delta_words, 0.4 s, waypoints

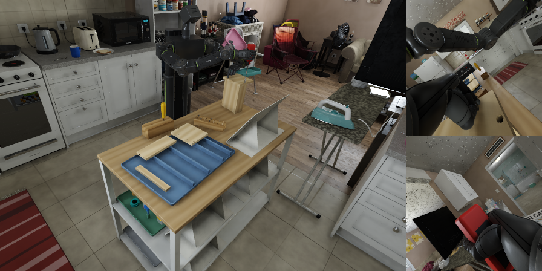R 368 399 1585, 79 4 61, 60 -18 -78, 4, tips 19 26 101, 15 48 97, 4 38 94, -11 41 97, -26 53 92. L 230 603 1635, -30 94 -19, 64 34 69, 0, tips 18 -37 68, 14 -43 105, 5 -36 62, -8 -34 56, -19 -33 51. Base. Camera 1646, 4 57 82, 100 -7 0

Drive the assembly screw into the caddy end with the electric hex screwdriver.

R right 1 down 10 near 1 tipaway 1 tipleft 1 close 4t498528489i502486494m503492494r503491495l504495499 L down 9 near 1 cw 1t500500500i499498500m500500500r500500501l500500500 B500500500
